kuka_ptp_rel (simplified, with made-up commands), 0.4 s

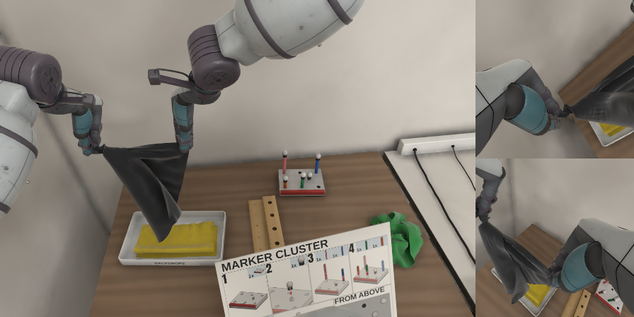R joints 149 -2 -131 97 104 -35 94, 651 248 453, -15 24 -96, 99 6 -14, 0, tips 20 47 154, 25 64 155, 6 58 153. L joints 78 67 -44 101 71 -82 7, 705 455 454, -4 16 -99, -95 30 9, 0, tips 16 -47 154, 27 -61 154, 6 -59 154. Torso joints 530. Base. Camera 28 240 931, 73 -14 -66, -24 -97 -6

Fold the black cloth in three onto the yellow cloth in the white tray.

L: GRIP(0.5)
